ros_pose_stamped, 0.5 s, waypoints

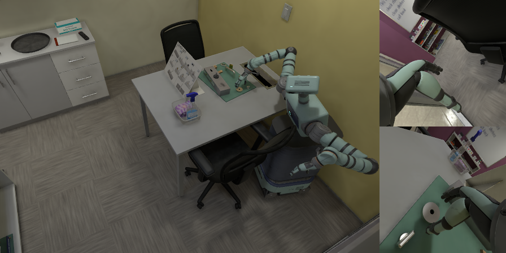R 373 -471 61, 0 0 -100, 93 36 0, 74, tips 13 -4 104, 20 83 105, 6 83 105. L 326 455 175, 0 0 -100, -100 0 0, 81, tips 13 10 103, 18 -89 104, 3 -89 105. Base. Camera 1088 1104 1440, -12 -65 -75, -99 16 2
right_pose: {position: {x: 0.3731, y: -0.4711, z: 0.0608}, orientation: {x: 0.567, y: 0.824, z: 0.001, w: 0.001}}
right_gripper: {position: 0.0736}
right_thumb: {thumb_x: 0.0128, thumb_y: -0.0036, thumb_z: 0.1043}
right_index: {index_x: 0.0204, index_y: 0.0827, index_z: 0.1053}
right_middle: {middle_x: 0.0057, middle_y: 0.0826, middle_z: 0.1049}
left_pose: {position: {x: 0.3258, y: 0.4555, z: 0.1749}, orientation: {x: -0.707, y: 0.707, z: -0.001, w: 0.002}}
left_gripper: {position: 0.0806}
left_thumb: {thumb_x: 0.0127, thumb_y: 0.0103, thumb_z: 0.1033}
left_index: {index_x: 0.0178, index_y: -0.0890, index_z: 0.1043}
left_middle: {middle_x: 0.0034, middle_y: -0.0895, middle_z: 0.1053}
base: {forward: 0.0000, left: 0.0000, turn_left: 0.000}

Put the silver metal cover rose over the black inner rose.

right_pose: {position: {x: 0.3812, y: -0.4680, z: 0.0211}, orientation: {x: 0.564, y: 0.826, z: 0.000, w: 0.000}}
right_gripper: {position: 0.0738}
right_thumb: {thumb_x: 0.0128, thumb_y: -0.0037, thumb_z: 0.1042}
right_index: {index_x: 0.0204, index_y: 0.0832, index_z: 0.1056}
right_middle: {middle_x: 0.0058, middle_y: 0.0832, middle_z: 0.1046}
left_pose: {position: {x: 0.3257, y: 0.4554, z: 0.1747}, orientation: {x: -0.707, y: 0.707, z: 0.000, w: 0.002}}
base: {forward: 0.0000, left: 0.0001, turn_left: 0.000}
